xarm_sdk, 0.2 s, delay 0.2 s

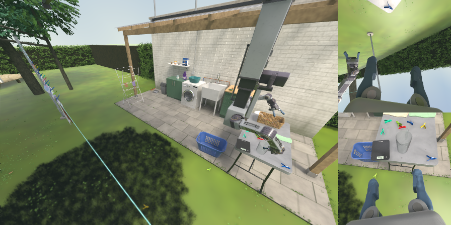R 386 -69 1098, -14 70 -70, 94 32 14, 72. L 374 375 1280, 65 -47 -60, 76 50 42, 72. Base. Camera 126 -1296 2015, -56 64 -53, 76 65 -1
right.set_servo_cartesian([386.1, -69.4, 1097.7, 169.0, -44.5, 116.7])
right.set_gripper_position(850)
left.set_servo_cartesian([374.2, 374.5, 1280.5, 144.9, 42.7, 97.9])
left.set_gripper_position(850)
base.move(0.0, 0.0, 0.0)

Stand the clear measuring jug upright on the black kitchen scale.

left.set_servo_cartesian([371.1, 368.0, 1265.1, 146.8, 40.6, 99.2])
left.set_gripper_position(543)
